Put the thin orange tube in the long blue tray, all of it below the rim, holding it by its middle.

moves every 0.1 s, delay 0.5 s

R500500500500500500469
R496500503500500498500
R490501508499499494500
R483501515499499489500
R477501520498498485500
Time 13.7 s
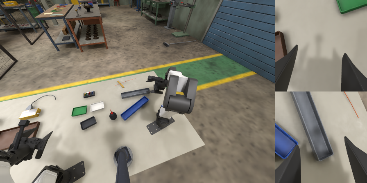C549 R514629379442572538497452588075 L369629299487572568596526490075

R473502523498498481500
R470503525497498479500
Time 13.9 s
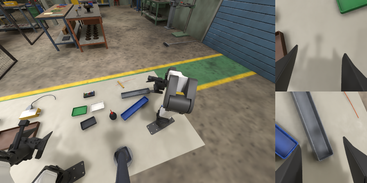C549 R513629379442573537496452588049 L369629299487572568596526490075

R466504528498497478500
R461505532497496479500
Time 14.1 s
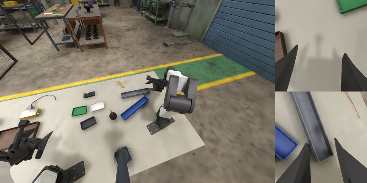C549 R511629380446576536493453588044 L369629299487572568596526490075

R456507534498494481500
R452509536499493484500
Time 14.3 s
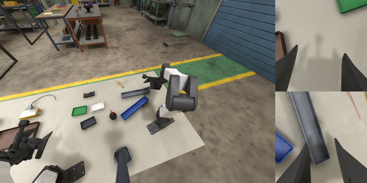C549 R508630383451580535489455589044 L369629299487572568596526490075

R451512536499492486500
R450515537499491486500
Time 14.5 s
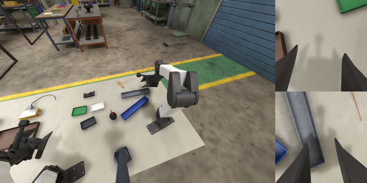C549 R503630387461586533482458589044 L369629299487572568596526490075

R453518536498492484500
R457521534497494481500
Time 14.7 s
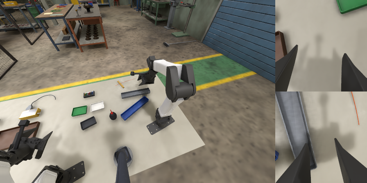C549 R496631393471591531475462589044 L369629299487572568596526490075

R465523529497495480500
R473525524497496480500
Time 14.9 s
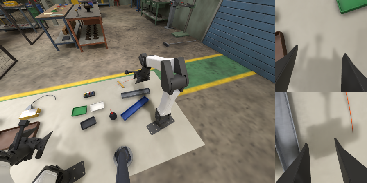C549 R488632399479593530468464588044 L369629299487572568596526490075

R482525518497497483500
R489525514497498485500
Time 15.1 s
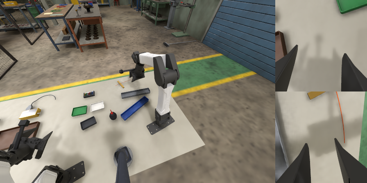C549 R480635406485594529461467586044 L369629299487572568596526490075

R494521509498499489500
R498515505498499493500
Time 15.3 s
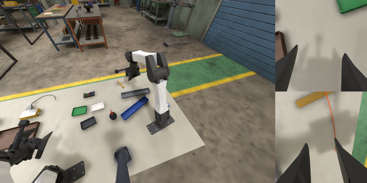C549 R472638413494596528455473585044 L369629299487572568596526490075

R499509502499499496500
hold
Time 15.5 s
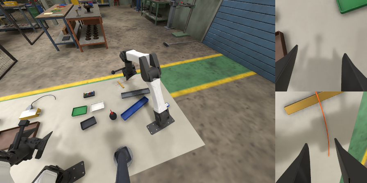C549 R468641417504596527450479584044 L369629299487572568596526490075

hold
R500502500
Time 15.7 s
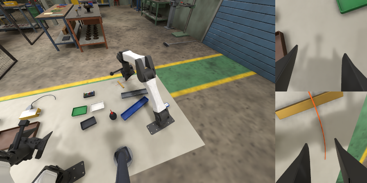C549 R466646419513596525447485584044 L369629299487572568596526490075

R500502500500500499474
R499505500
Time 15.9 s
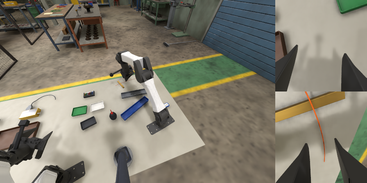C549 R466648420516596524447487584044 L369629299487572568596526490075

R500511502
R500516503501500500500
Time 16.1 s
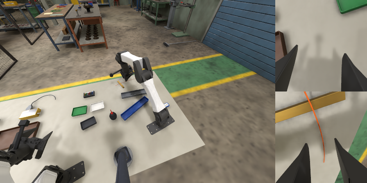C549 R466648420516596525447487584044 L369629299487572568596526490075

R499519503
R500519502501500500500
R501515503
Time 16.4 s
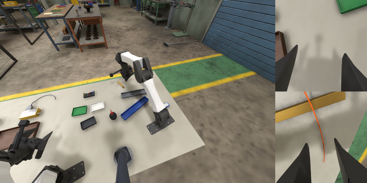C549 R466648420516596525447487584033 L369629299487572568596526490075

R501512503
R502509502
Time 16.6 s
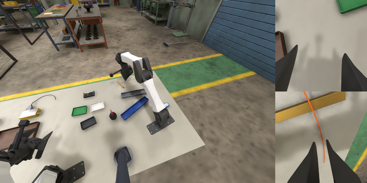C549 R466649421516596525447487584018 L369629299487572568596526490075

R502507502
hold
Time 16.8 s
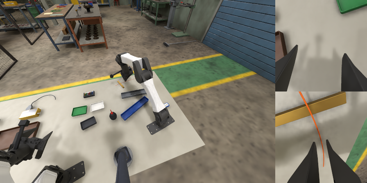C549 R466652421516595525447487584018 L369629299487572568596526490075

hold
R502507502500501499497
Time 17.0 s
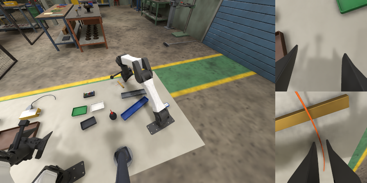C549 R466655422515595526447486584018 L369629299487572568596526490075

R502507502500501499496
R502507503500501500497
hold
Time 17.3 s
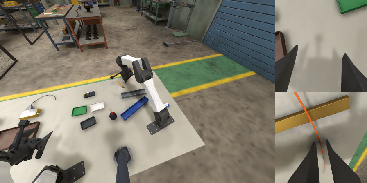C549 R466655422515595526447486583018 L369629299487572568596526490075

R502507503500500499497
hold
R501507503501500499497
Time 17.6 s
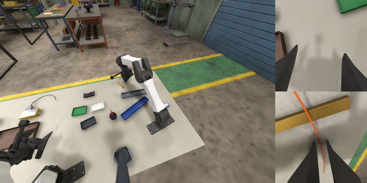C549 R466655421516595526447486583015 L369629299487572568596526490075

hold
R503505503500501500497
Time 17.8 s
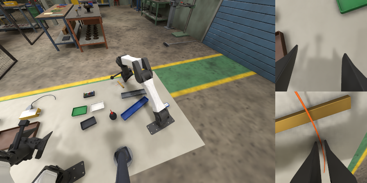C549 R466655421515595526447486584012 L369629299487572568596526490075

R503500502501501500500
R501493501
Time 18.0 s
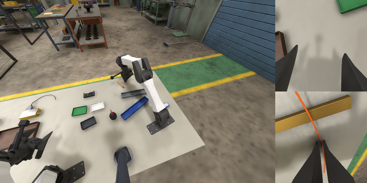C549 R466655421516595525447486584008 L369629299487572568596526490075

R502482500503500501500
R503471500504501503500
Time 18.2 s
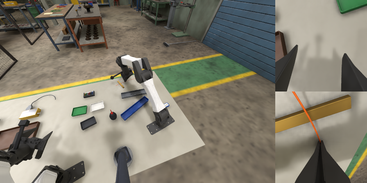C549 R466655421515595526446486583002 L369629299487572568596526490075

R502465500505501503500
R500466498505500503500
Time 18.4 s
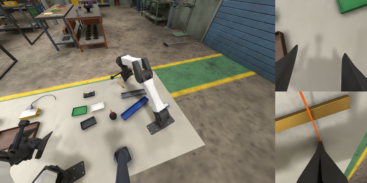C549 R466655422515595526447486583000 L369629299487572568596526490075

R503475498504500502500
R503483497
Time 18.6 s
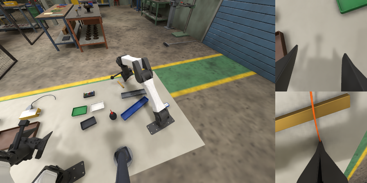C549 R466655422515595527447485583000 L369629299487572568596526490075

R502490497
hold
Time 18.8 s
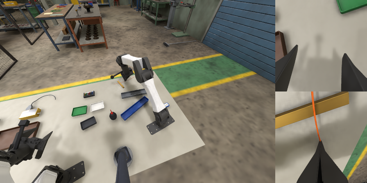C549 R466650421514595528447483583000 L369629299487572568596526490075

hold
hold
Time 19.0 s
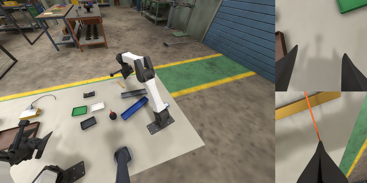C549 R466646421513594531447480583000 L369629299487572568596526490075

R504493490501500500500
R507488479502499500500
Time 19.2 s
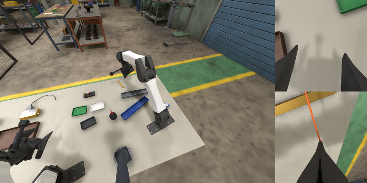C549 R466642421512594532447478582000 L369629299487572568596526490075

R512486463502498500500
R515486453503497500500
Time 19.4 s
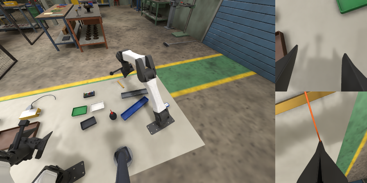C549 R467642421512594532447478582000 L369629299487572568596526490075

R518489444503496500500
R520492440503496499500
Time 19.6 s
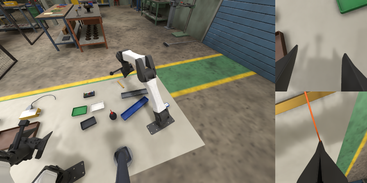C549 R467642421512594532447478582000 L369629299487572568596526490075

R522495437503496499500
R523497436503496498500
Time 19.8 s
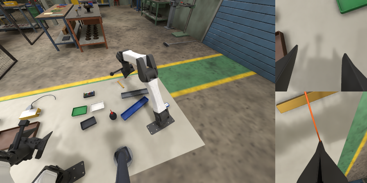C549 R468640416512594533447478582000 L369629299487572568596526490075

R524499436502496498500
R523501436501496497500
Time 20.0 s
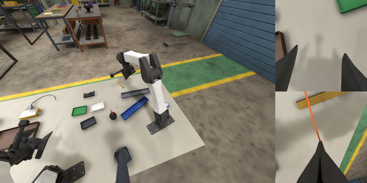C549 R471638408511593535445476580000 L369629299487572568596526490075

R522503437500496497500
R521505436500496497500
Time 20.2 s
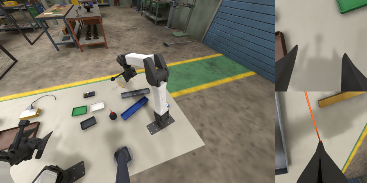C549 R474636398510592537443475578000 L369629299487572568596526490075

R521507440500496497500
R521509446500497497500
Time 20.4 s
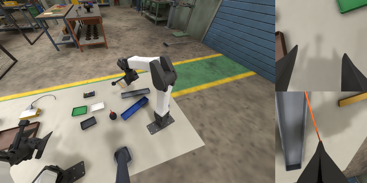C549 R479635384510592538440475576000 L369629299487572568596526490075

R518510457501498497500
R515511466501498498500
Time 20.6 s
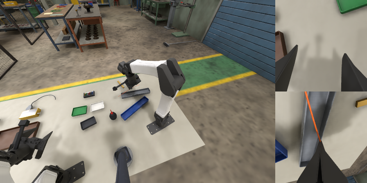C549 R482636373511592539438475575000 L369629299487572568596526490075

R510510477
R507508486
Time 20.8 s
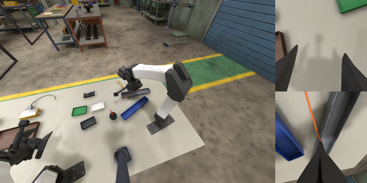C549 R485636365511591539436476573000 L369629299487572568596526490075

R504505493
hold
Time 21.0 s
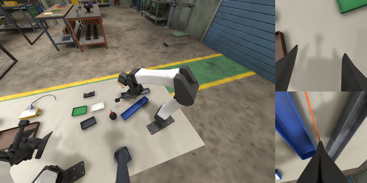C549 R488638356511591539435477572000 L369629299487572568596526490075

hold
R502500500
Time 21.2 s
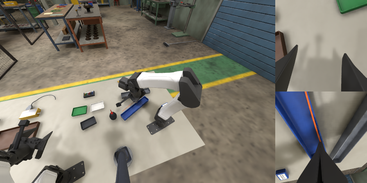C549 R490640350511591540433477571000 L369629299487572568596526490075

R502501500
R502507499
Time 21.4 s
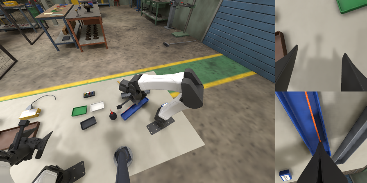C549 R491641348512591540433477571000 L369629299487572568596526490075

R502513500
R502519500501501500500
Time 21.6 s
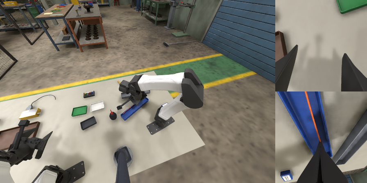C549 R491641348512591540433478571000 L369629299487572568596526490075

R501522500
R501522501
R501520501501500500500
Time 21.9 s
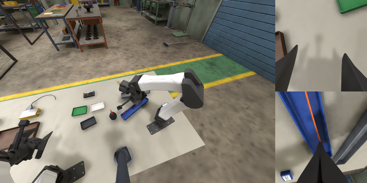C549 R491641348512591539433478571000 L369629299487572568596526490075

R500515500
R501511501
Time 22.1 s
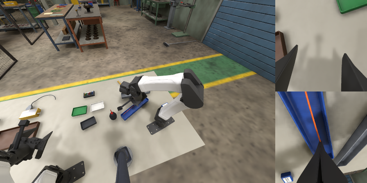C549 R491644348512591540433478571000 L369629299487572568596526490075

hold
hold
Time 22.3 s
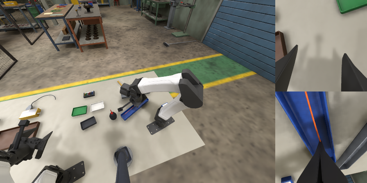C549 R492648348512591540434477572000 L369629299487572568596526490075

R501502500
hold
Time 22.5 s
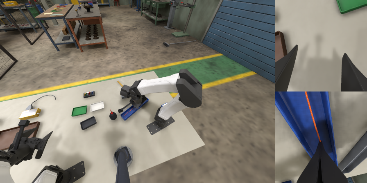C549 R492651348511591540434477571000 L369629299487572568596526490075

R501502500500500499514
hold
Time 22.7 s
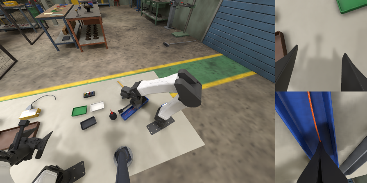C549 R492652348511591540434477572000 L369629299487572568596526490075

hold
hold
R501499500
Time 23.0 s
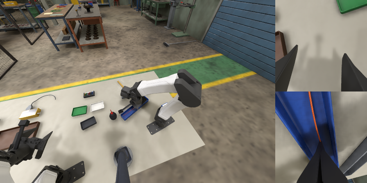C549 R492652348511591540434476571000 L369629299487572568596526490075

R501493500
R501485500
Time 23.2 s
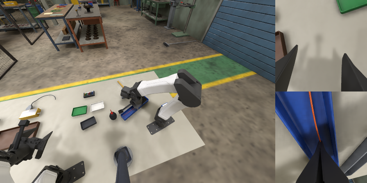C549 R492653348511591540434477572010 L369629299487572568596526490075

R500472499499499503500
R499461497497498506500
R500455490495497508500
